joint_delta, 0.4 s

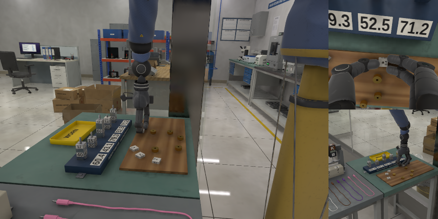R joints -32 99 -98 101 40 -1 -82, -180 -829 19, 0 -1 -100, -99 17 0, 16, tips 0 -20 159, 15 19 161, -15 19 161. Torso joints 903. Base. Camera 629 -837 373, -94 12 -31, 12 99 3

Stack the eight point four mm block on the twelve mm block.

R513553502513483534651485t500509494i500492497m500492497 B500500500
